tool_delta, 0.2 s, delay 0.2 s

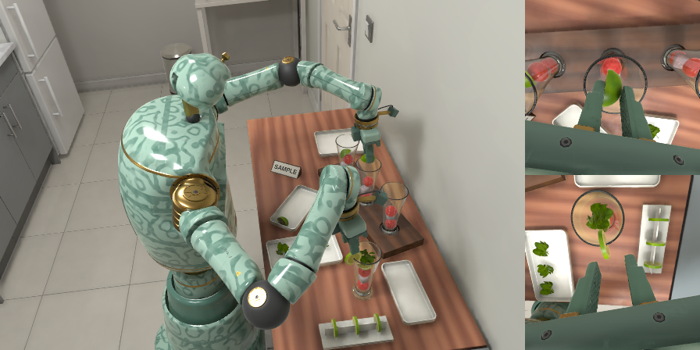R 147 843 743, 17 98 7, 34 1 -94, 29. L 259 875 1121, 11 99 0, 8 0 -100, 20. Base. Camera 1083, -5 64 77, 100 8 0

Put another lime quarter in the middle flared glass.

R500500500 L497499538500501500499 B500500500
